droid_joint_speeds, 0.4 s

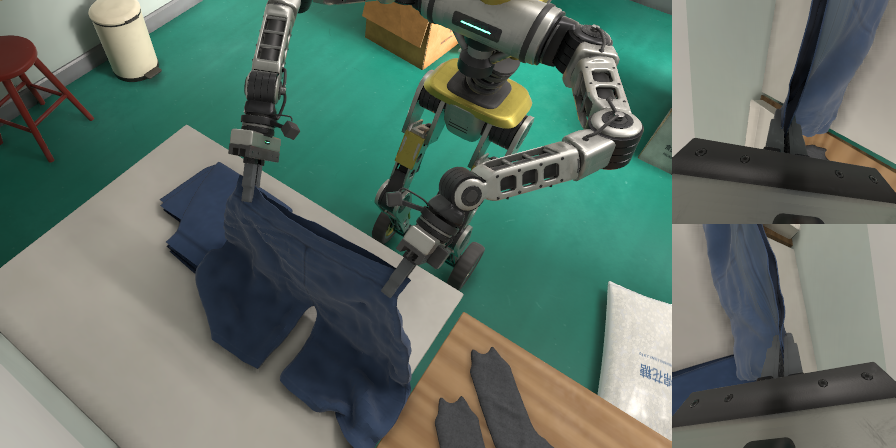R joints 104 28 -114 63 -76 29 -67, 714 -142 279, 69 37 -62, 66 1 75, 3. L joints 99 31 -101 68 -111 46 -43, 713 187 278, 75 -9 -66, -66 -1 -75, 3. Torso joints 418. Base. Camera 1097 340 1052, -46 -33 -82, -60 80 2

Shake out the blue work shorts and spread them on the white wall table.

[0.06, 0.00, 0.04, -0.01, 0.03, 0.09, -0.03, 1.00, 0.06, -0.01, 0.04, -0.02, 0.07, 0.07, -0.07, 1.00, -0.042, 0.000, 0.000, 0.000]
